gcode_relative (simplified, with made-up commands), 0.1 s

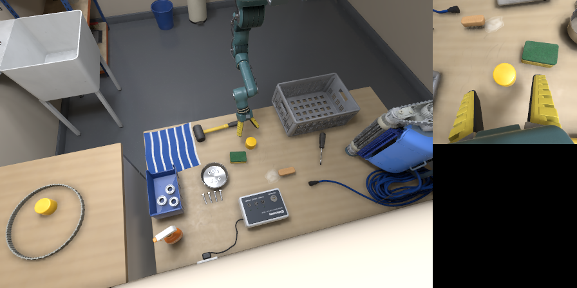R 309 -38 92, 54 15 -83, 27 -96 0, 92. Base. Camera 890 -365 1169, -45 10 -89, 23 97 0

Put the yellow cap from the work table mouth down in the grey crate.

G91 G1 X3.2 Y0.8 Z-5.5
